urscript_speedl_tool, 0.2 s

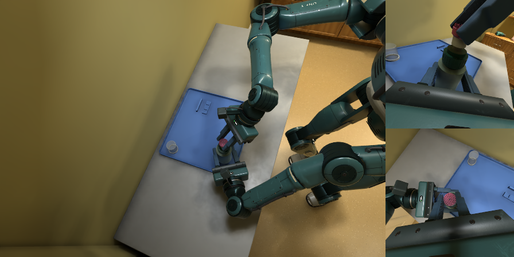R 3 735 295, -52 82 -24, -41 1 91, 27. L 1 822 300, -18 22 96, 98 0 18, 52. Base. Camera 886, -12 90 43, 99 13 0

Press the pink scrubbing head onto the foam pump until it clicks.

speedl(in_tool([-0.004, 0.001, 0.000, 0.00, -0.01, 0.00]), a=5) # right
rq_move(154) # right
speedl(in_tool([0.000, 0.000, 0.000, 0.00, 0.00, 0.00]), a=5) # left
rq_move(157) # left
set_base([0.000, 0.000, 0.00])
